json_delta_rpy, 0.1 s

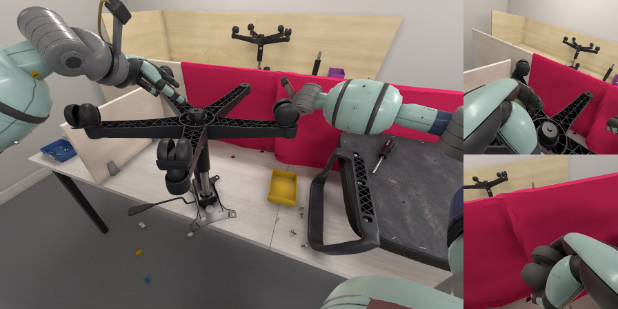R 663 -481 299, 62 23 -75, 33 -94 -2, 27, tips 15 30 122, 23 80 126, 6 64 123, -10 44 57. L 580 -98 477, 1 -72 -69, -100 -1 0, 74, tips 15 -3 124, 24 -90 125, 6 -95 125, -10 -40 65. Camera 128 -36 644, 71 -32 -63, -41 -91 1

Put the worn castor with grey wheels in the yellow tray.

{"right": {"position": {"x": -7.2, "y": -8.5, "z": -19.0}, "rotation": {"roll": -0.5, "pitch": 0.8, "yaw": -2.0}, "grip": 0.12}, "left": {"position": {"x": -5.2, "y": 4.7, "z": 2.5}, "middle": {"middle_x": 0.4, "middle_y": 1.6, "middle_z": -0.1}}}
